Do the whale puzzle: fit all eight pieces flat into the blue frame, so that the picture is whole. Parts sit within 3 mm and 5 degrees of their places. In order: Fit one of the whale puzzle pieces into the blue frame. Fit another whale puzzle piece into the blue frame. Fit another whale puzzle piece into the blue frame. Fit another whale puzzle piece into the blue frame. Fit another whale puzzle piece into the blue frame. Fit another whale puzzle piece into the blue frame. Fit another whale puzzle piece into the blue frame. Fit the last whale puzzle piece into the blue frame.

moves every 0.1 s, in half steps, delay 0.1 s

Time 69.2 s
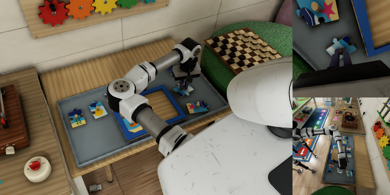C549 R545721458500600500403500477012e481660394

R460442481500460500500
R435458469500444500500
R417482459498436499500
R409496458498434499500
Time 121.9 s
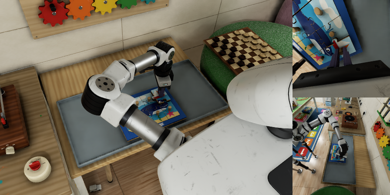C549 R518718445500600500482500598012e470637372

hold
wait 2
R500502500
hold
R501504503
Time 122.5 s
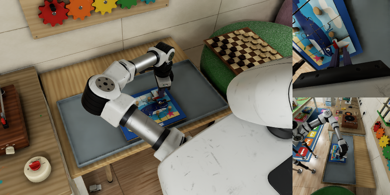C549 R518718445500600500482500598012e470637372

R501506503
R500510500
R500510500
R500510500
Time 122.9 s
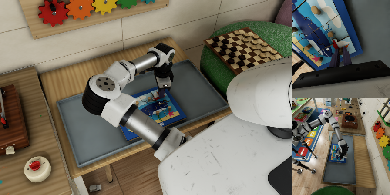C549 R518720445500600500482500598012e470638372

R500510500
R500508500
R500500500
hold
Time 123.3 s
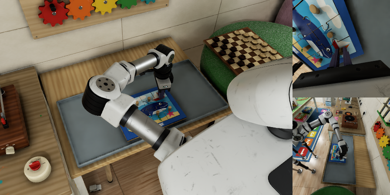C549 R518721445500600500482500598012e470638373

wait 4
R500500500500500500520
hold
hold
hold
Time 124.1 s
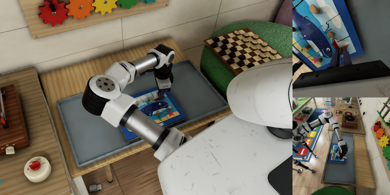C549 R518721445500600500482500598021e470638373

hold
hold
R500498500
R500482500
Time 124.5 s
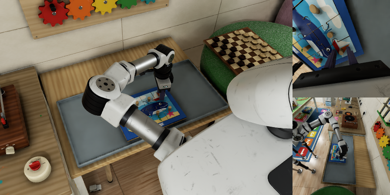C549 R519720445500600500482500598032e470638373

R498462499
R491438496
R478424491e485492468
R457422482e476500453
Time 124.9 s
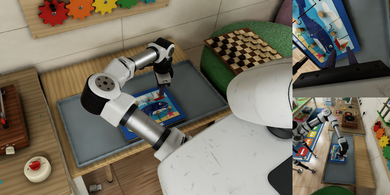C549 R515706444500600500482500598032e469634368

R440430473500500500540e473500444
R429438468500500500540e475494435
R426446465500500500540e479492435
R424448464500500500540
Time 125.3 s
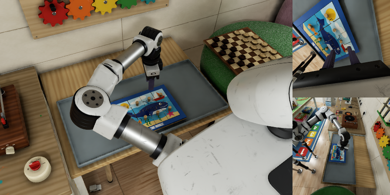C549 R500693436500600500482500598061e464633355

R427450468500500500540
R442460474500500500540
R456470480499500502528
R470480488
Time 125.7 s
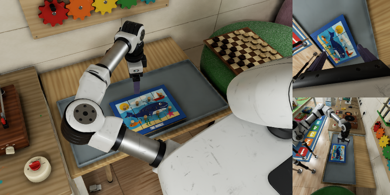C549 R489685431500600501482499598110e462630344

R482488492
R491496496
hold
R500500500
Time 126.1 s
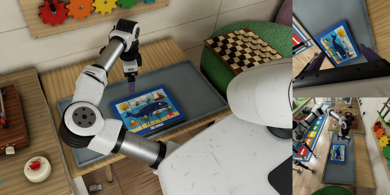C549 R486683430499600500482500598110e462630342

hold
hold
hold
hold
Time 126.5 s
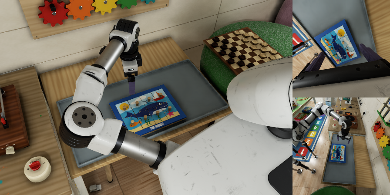C549 R486683430499600500482500598110e462630342

hold
hold
hold
hold
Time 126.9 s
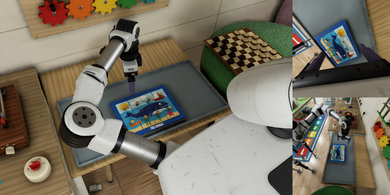C549 R486683430499600500482500598110e462630342

done
